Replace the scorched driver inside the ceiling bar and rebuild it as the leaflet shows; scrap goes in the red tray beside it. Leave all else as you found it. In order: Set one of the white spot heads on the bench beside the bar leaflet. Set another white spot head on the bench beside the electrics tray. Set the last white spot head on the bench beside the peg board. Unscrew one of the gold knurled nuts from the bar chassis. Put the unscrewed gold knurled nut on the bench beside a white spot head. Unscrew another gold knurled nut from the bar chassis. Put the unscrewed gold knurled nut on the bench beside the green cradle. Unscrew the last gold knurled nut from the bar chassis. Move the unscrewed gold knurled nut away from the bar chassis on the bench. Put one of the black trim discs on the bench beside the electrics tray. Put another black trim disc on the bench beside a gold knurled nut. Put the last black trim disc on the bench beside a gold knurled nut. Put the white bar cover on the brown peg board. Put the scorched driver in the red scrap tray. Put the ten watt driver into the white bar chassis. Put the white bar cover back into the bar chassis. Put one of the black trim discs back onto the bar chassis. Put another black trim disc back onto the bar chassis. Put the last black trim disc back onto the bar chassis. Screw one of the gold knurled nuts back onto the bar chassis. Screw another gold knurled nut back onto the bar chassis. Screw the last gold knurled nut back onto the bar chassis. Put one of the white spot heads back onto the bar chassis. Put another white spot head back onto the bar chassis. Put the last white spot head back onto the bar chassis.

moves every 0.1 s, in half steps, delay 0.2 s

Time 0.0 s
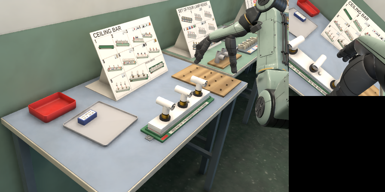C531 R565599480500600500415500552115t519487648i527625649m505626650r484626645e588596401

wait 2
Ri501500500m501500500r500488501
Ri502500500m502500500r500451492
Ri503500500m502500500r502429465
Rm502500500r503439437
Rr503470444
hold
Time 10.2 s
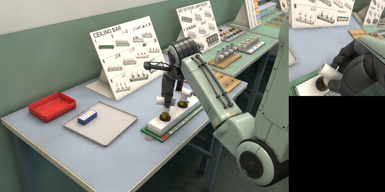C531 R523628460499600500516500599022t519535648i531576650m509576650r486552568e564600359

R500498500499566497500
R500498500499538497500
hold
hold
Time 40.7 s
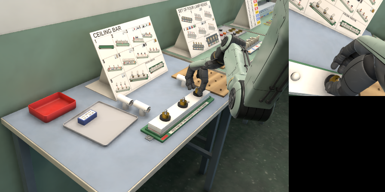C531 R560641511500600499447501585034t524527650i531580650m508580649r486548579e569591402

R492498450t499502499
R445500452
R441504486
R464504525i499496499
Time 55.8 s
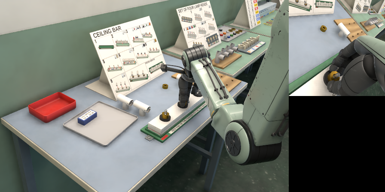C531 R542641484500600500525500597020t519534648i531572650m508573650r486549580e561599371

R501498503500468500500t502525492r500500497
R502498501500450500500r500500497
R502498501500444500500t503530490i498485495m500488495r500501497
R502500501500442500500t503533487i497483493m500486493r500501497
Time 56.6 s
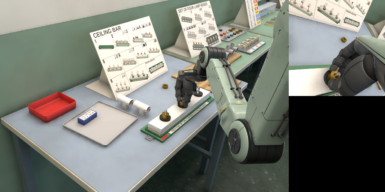C531 R542642484500600500471500596015t520537648i531571649m507572649r486550571e562599372

R502498501499488502500r500501498
hold
R499498502500500500500
Rt502527490i497486494m499487494
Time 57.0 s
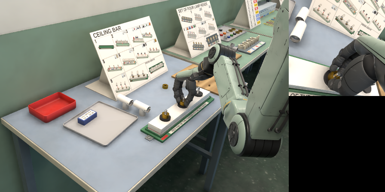C531 R542642484500600500447500585015t520537648i531571650m508572649r486551568e563599376

R500500500t501511497i499495498m500495498
Rt501500500i500501500m500501500
Rt500499500
Ri500501500m500501500
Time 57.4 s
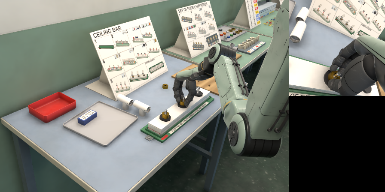C531 R542642484500600500447500585017t519537648i531572650m508573649r486551567e563599376

Rt500500499
R501500503t500498500i500502500m500502500
R508500517t500495500i500507500m500506500r500499503
R517500530i500508500m500507500r500497507
R525500507t500497500i500505500m500505500r500497509
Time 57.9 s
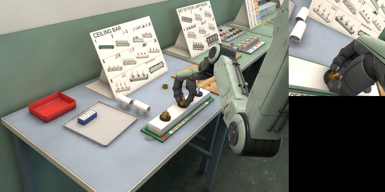C531 R543641484500600500447500585021t519534648i531574650m508575649r486551567e563599376

R528500469t500500501r500498508
R491500447t500501500r500500505
R448500450t500502500m500498500r500500503
R444504487i499493499
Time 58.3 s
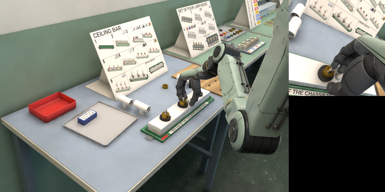C531 R547642485500600500447500585034t519529648i531582650m508583650r486548576e564599377

R464504530m501493499r500500501
R508500550i500499500m501494499
R546500543m500499500
R556498508t497503500
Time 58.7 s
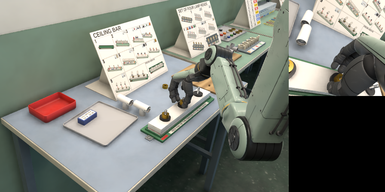C531 R538641483500600500447500585030t520531648i531580650m508581650r486548579e563599375

R541498473t495506499
R491500449t499502500m500501500
R446500451
R443504485t501500500
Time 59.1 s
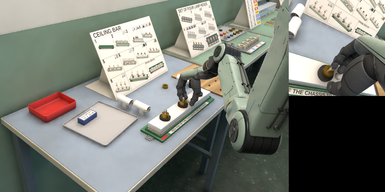C531 R548641485499600500447500585032t519531649i531582650m508582651r486548579e564599377

R467504529m501494498
R509500551
R546500543m500499500
R554498507
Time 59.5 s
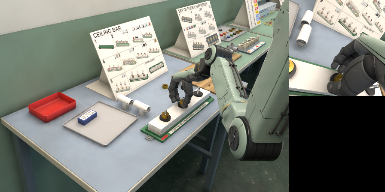C531 R538641483500600500447500585030t519532649i531581650m508581650r486548579e563599375

R539498472t495507499
R492500450t499502500
R446500451
R443504485i499494499
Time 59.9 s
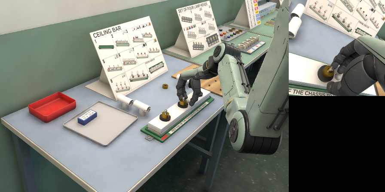C531 R547641485499600500447500585032t520531649i531582650m508582650r486548579e564599377

R467504529
R509500551m500496499
R546500543m500499500
R556498508
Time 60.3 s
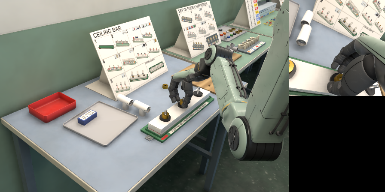C531 R539641481500600500447500585030t519532649i531581650m508582650r486548579e563599375

R539496472t496506499
R491500449m500501500
R446502451m500499499
R443504485
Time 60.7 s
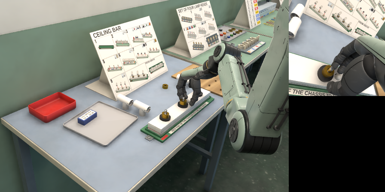C531 R547641486500600500447500585030t520531649i530580650m508580650r486548579e564599377

R467504529m501495499
R509500551m500495499
R546500543m500499500
R556498508t497502499
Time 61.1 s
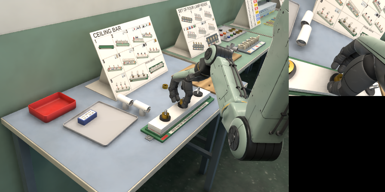C531 R538641483500600500447500585030t519532649i530580650m508582650r486548579e563599375

R541496473t496506499
R491500449
R446500451t500501500
R443504485t501500500
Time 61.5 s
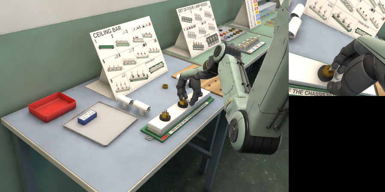C531 R547641486500600500447500585030t519531649i530580650m508580650r486548579e564599377

R465504528
R509500551m500495499
R546500543m500499500
R556498508t496502499
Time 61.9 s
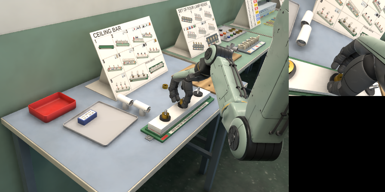C531 R538641483500600500447500585030t520532649i530580650m508581650r486548579e563599375

R541496473t494506499m500501500
R491500449t498502500
R446500451t500501500
R443504485t501500500
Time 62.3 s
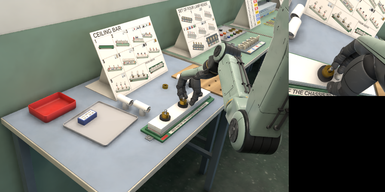C531 R548641485500600500447500585031t519531649i530582650m508581650r486548579e564599377

R466504526
R502500534m500495499
R529498514m500499500
R527498499
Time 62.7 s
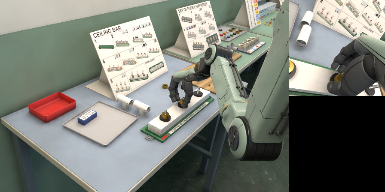C531 R538641482500600500447500585030t519532649i530580650m508582650r486548579e563599375

hold
hold
hold
hold
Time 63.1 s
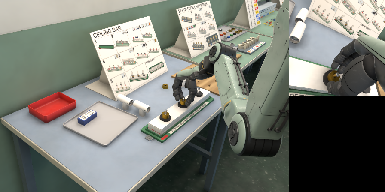C531 R543641484500600500447500585030t520531649i530580650m508580650r486548579e563599376

hold
R509500518
R519500531
R529500505
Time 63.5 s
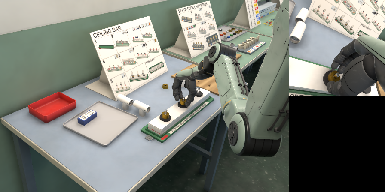C531 R542641484500600500447500585030t520531649i530580650m508580650r486548579e563599376

R526500468
R484500449
R445500452
R445502490
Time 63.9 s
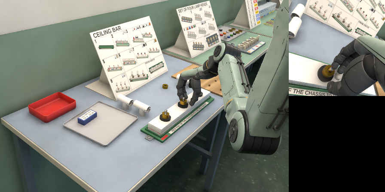C531 R547641485500600500447500585031t520531649i530582650m508581650r486548579e564599377

R470504532
R513500552m500496499
R547500542
R556498504m500500499
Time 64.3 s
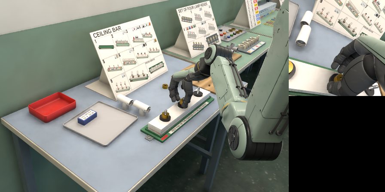C531 R538641483500600500447500585030t519531649i530580650m508581650r486548579e563599376

R537496469t496507499
R484500449t499502500m500501500
R442500453
R445502490i500492499
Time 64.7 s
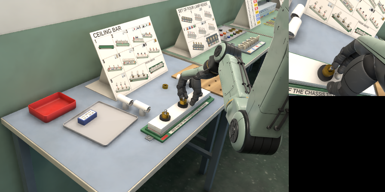C531 R548641485500600500447500585031t519531649i530583650m508580649r486548579e564599377

R470504530m501494499
R514500551i501500500m500496499
R549500542i500501500m500499500
R555498506i500501500
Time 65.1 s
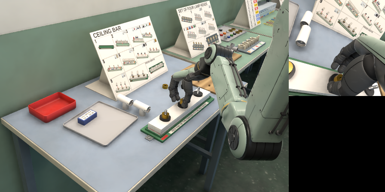C531 R539641481500600500447500585030t519532649i530580650m508582650r486548579e563599376

R535498468
R485500447
R445498452
R444502492i500491499
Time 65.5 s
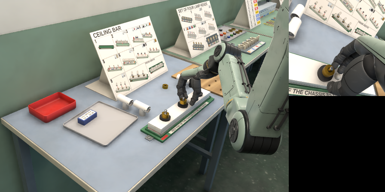C531 R548641485500600500447500585031t519531649i531583650m508581650r486548579e564599377

R468504531i500496499
R512500550i500499500m500496499
R549500541i500501500m500499500
R555498506
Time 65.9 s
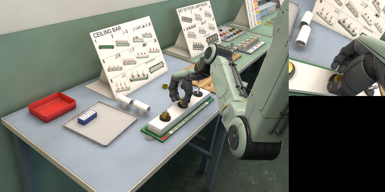C531 R538641483500600500447500585030t519532649i531580650m508581650r486548579e563599376

R537498469t497506499
R487500448t500501500
R443500451
R446502493i500492499
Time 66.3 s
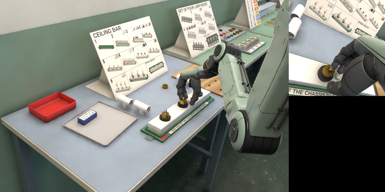C531 R547641486500600500447500585030t519531649i531581650m508580650r486548579e564599377

R471504533
R513498552i500499500m500497499
R548500540
R554498503t498504499i500501500m500500499
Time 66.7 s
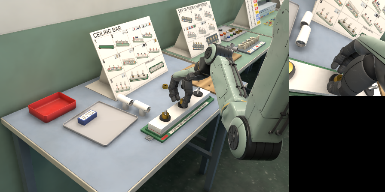C531 R538641483500600500447500585030t519531649i531580650m508581650r486548579e563599376

R535498468t498506499m500501500
R484500449t500501499
R445500452
R446502493i499493499
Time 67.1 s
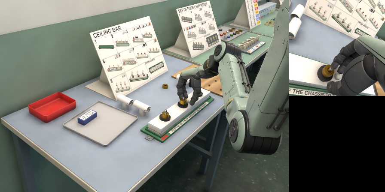C531 R548640485500600500447500585031t519531649i531583651m508580649r486548579e564599377

R471504533m500493498
R514500551i500499500
R549500541m500499500
R553498505
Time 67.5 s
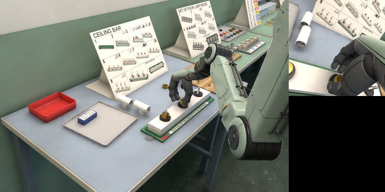C531 R538640483500600500447500585030t520532648i531580650m508582650r486548579e563599376

R535500468t498505500
R485500447
R443500451t500501500
R446504493
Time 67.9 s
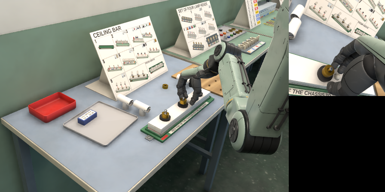C531 R547640486500600500447500585031t520531648i531580650m508581650r486548579e564599377

R470504530i499498499
R504498533m500497499
R530498512m500499500
R525498498
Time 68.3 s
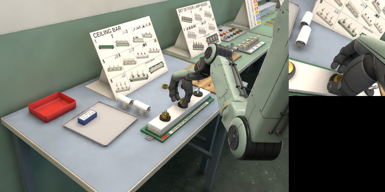C531 R538640481500600500447500585030t519532649i531581650m508582650r486548579e563599375

hold
Rm500501500
hold
hold
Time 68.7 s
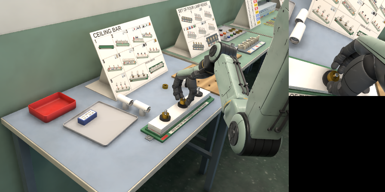C531 R542640484500600500447500585029t520532648i530580649m508580650r486548579e563599377

hold
R501500498t500503500i500498500m500496500
Rt500504500i500497500m500495500
Rt500504500m500495500
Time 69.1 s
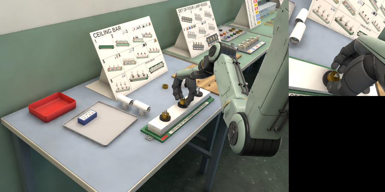C531 R542640484500600500447500585030t520532648i530580649m508581650r486548579e563599377

Rt500499500i500497500m500495500
Ri500497501m500495500
Ri500497501m500495500
Ri500496500m500500499
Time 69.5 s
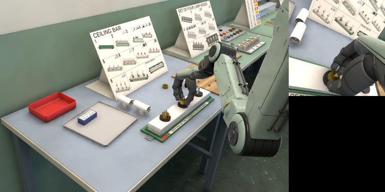C531 R542640484500600500447500585024t520534649i530577649m508576650r486548579e563599376

R500500500i500494499
Ri500493499
Rt500505499i500498499m500497499
Rt500509498i499497498m500495499r500500497
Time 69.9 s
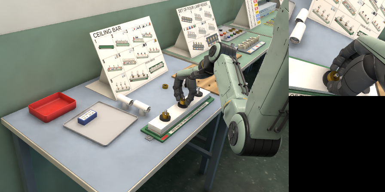C531 R542640484500600500447500585022t520532649i531573650m508574650r486548579e563599376

Rr500500496
R500496500i499496499
R500490500t501508498m500496499r500500497
R500490500r500500497
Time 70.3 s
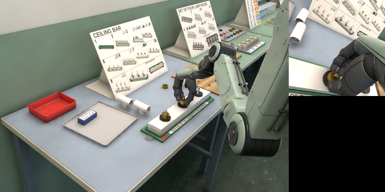C531 R542640484500600500447500585020t520534648i531573650m508572649r486548577e563599376

Rr500500497
Ri499495498r500501497
Rr500501497
hold
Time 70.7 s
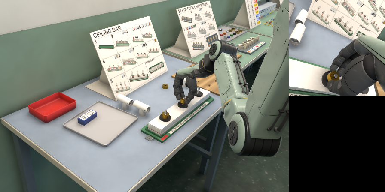C531 R542639484500600500447500585019t520534648i531573650m508572650r486548573e563599377

R500486500r500501497
R500464500
R495454502500496500500
R489462506500490500500t500509498m500495498r500502499
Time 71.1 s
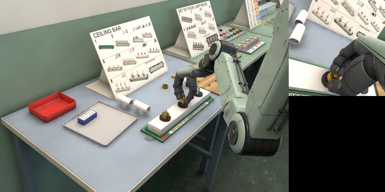C531 R542638484500600500447500585019t520534648i530573650m508572650r486550570e563599377

R473484516500486500500t500508498i500496499
R450508527498482499500r500501499
R435526536498476499500m499496498
R429538540500474500500t500509498i499495499m499495498
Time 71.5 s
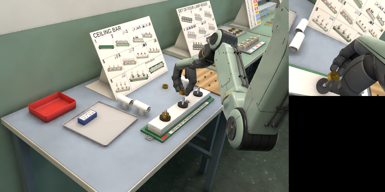C531 R539630486500600500442500581019t520534648i530573650m509572650r486552568e563598381

R435548536501474503500t500511498
R448560526501474503500t501511498i499494499m500495498
R466564517502476501500i499494498
R481560509502480501500m500494498
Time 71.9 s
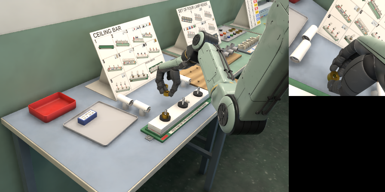C531 R524639494501600499427501568018t520535648i531572650m508571649r486552567e560595393

R491550505501486503500t500511497
R497536501501490503500
R500518500
hold
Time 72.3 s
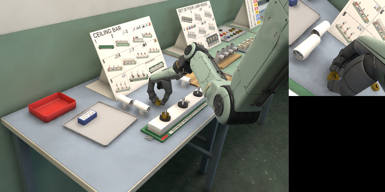C531 R519652496500600499417501556017t520535648i531572650m508571649r486552567e558592399

R501502498t500507498i499497499m500497498
hold
hold
Rt500504499i500498499m500498499
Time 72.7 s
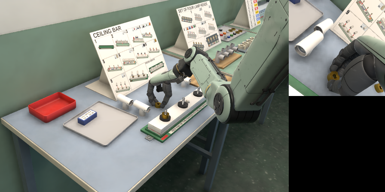C531 R519654496500600500416500554017t520534648i531572650m508570649r486552567e558592399

R500500500501498498500t500501500i500499500m500500501
Rt500499500i500501500
R500502500500500500500m500501500
Rt500499500i500501500
Rt500499500i500501500m500502500
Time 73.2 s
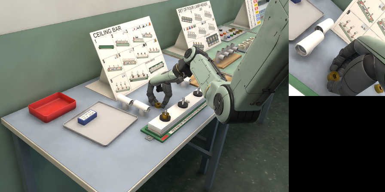C531 R519654496500600500416500554020t520533648i531573650m508571650r486552567e558592399

Rt500495500i500506500m500506500r500500501
R500496500500502500500t500491500i500512500m500513500r500498505
R501476498500510500500t499490500i500513500m500510500r500497508
R501454494500522500500t499496500i500507500r500497508
R501444478500536500500t500501500i500501500r500499507
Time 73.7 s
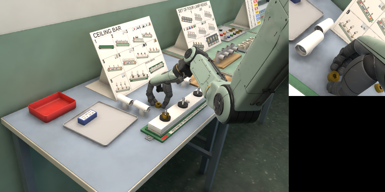C531 R519654496500600500416500555030t520529648i531579650m508578649r486551569e558592399

R503446461500546500500t500504500i500498500
R505452447500552500500t500504500r500500503
R505460436500556500500
R506466430498558499500
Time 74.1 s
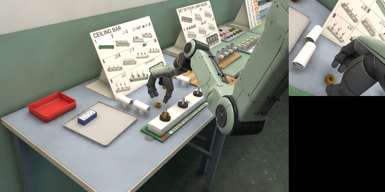C531 R520643492500600500433500574039t520526648i531585650m508584649r486548578e558596389

R505470427498558499500
R506472426499556497500
R508472426499556497500
R507480433498554499500
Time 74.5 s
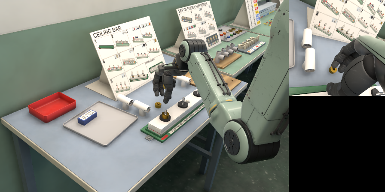C531 R521635479499600500466500594036t520528648i531584650m508584649r486548579e560599370

R506500445498546499500
R502522463498536499500
R502544481498528499500
R501552494498520499500
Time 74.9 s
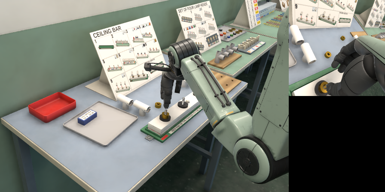C531 R523630462499600501511500599036t520528648i531584650m508584649r486548579e564600360

R499542497
R500526500
R501512498
hold
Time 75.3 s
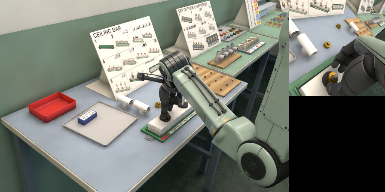C531 R523640460500600500526500597036t520528648i531584650m508584649r486548579e565600358

hold
hold
Rt500503500i500496500m500496500
hold
Rt500503500i500496500m500496500
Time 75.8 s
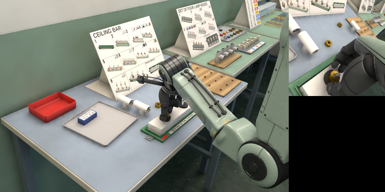C531 R523642460500600500525500597036t520528648i531584650m508584649r486548579e565600358

Rt500503500i500496500m500496500
Rt500503500i500496500m500496500
Rt500503500i500496500m500496500
Rt500503500i500496500m500496500
